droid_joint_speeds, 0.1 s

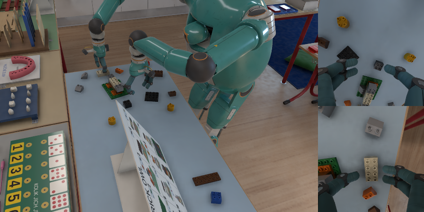R joints 76 68 -74 93 84 -73 137, 500 -297 33, 0 1 -100, -6 -100 -1, 46, tips 0 -33 130, 12 31 131, -12 31 130. L joints 92 39 -74 101 -98 86 97, 441 29 103, 0 0 -100, 96 27 0, 56, tips 0 37 135, 12 -36 136, -12 -36 136. Torso joints 451. Base. Camera 824 867 804, -38 -66 -65, -88 48 3

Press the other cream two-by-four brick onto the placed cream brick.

[-0.02, -0.09, -0.16, -0.11, -0.03, 0.16, -0.01, 0.67, 0.000, 0.000, 0.000, 0.000, -0.015, 0.003, 0.000, -0.011, 0.003, -0.02, -0.01, -0.01, -0.01, -0.01, -0.01, -0.01, 0.56, 0.000, 0.000, 0.000, 0.000, 0.000, 0.000, 0.000, 0.000, 0.000, 0.005, 0.000, 0.000, 0.00]
